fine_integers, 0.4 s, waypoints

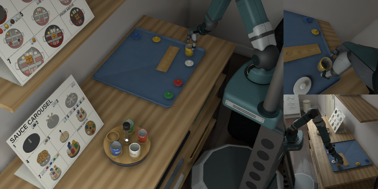R 530 -194 72, 6 18 -98, 77 -63 -7, 44, tips 16 6 125, 15 86 125, 7 43 74. Base. Camera -294 1330 1473, 42 -55 -73, -79 -61 0
52989,-19446,7198,-27161,-12706,-1925,4413,1560,569,12451,1519,8618,12530,659,4345,7384,0,0,0

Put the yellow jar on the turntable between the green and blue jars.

53126,-19365,5080,-27189,-12727,-1995,3512,1556,1156,12451,1520,7871,12530,660,4386,7356,8,0,-6
